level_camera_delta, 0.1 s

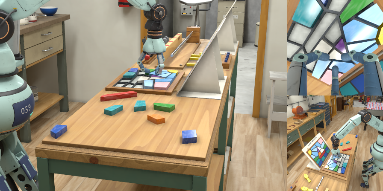R 44 461 1781, -1 100 1, 100 1 -6, 32, tips 0 -24 133, 21 12 133, -21 12 132. Base. Camera 519, 0 30 95, 100 0 0

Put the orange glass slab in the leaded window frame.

R500500491500501500507t500494500i505503500m495503500
